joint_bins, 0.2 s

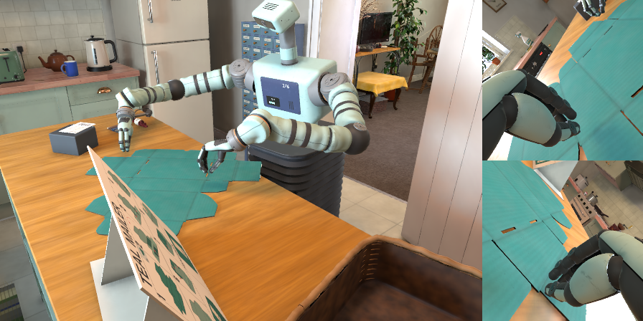R joints 65 60 -40 74 115 -55 -19, 677 -245 34, 22 22 -95, 66 69 31, 4, tips 13 31 105, 18 47 106, 4 48 105. L joints 67 56 -39 89 104 -60 1, 632 144 64, 17 -24 -96, -58 76 -29, 3, tips 13 -32 104, 17 -47 106, 4 -47 105. Torso joints 177. Base. Camera 1246 878 522, -65 -64 -41, -70 72 -1

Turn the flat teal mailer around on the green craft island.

128 128 128 128 128 128 128 12 128 128 128 128 128 128 128 128 128 126 125 132 106 135 128 109 7 128 128 128 128 128 128 128 128 128 128 128 128 128
